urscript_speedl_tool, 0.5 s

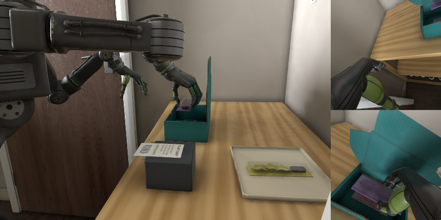R 70 232 914, 6 98 19, 98 -2 -20, 42, tips 15 17 124, 21 74 125, 4 74 125, -13 74 122, -27 72 109. L -156 253 1164, 0 100 0, -90 0 -43, 96, tips 15 12 123, 21 -106 124, 4 -106 125, -13 -107 122, -28 -104 102. Base. Camera 347, -1 28 96, 100 3 0

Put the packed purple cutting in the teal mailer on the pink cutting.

speedl(in_tool([-0.009, 0.000, 0.041, 0.01, 0.01, 0.00]), a=5) # right
rq_move(182) # right
set_thumb([0.000, 0.000, 0.000]) # right
set_index([0.000, 0.000, 0.000]) # right
set_middle([0.000, 0.000, 0.000]) # right
set_ring([0.000, 0.000, 0.000]) # right
set_little([0.000, 0.000, 0.000]) # right
speedl(in_tool([0.001, 0.000, 0.000, 0.00, 0.00, 0.00]), a=5) # left
rq_move(0) # left
set_thumb([0.000, 0.000, 0.000]) # left
set_index([0.000, 0.000, 0.000]) # left
set_middle([0.000, 0.000, 0.000]) # left
set_ring([0.000, 0.000, 0.000]) # left
set_little([0.000, 0.000, 0.000]) # left
set_base([0.000, 0.000, 0.000])
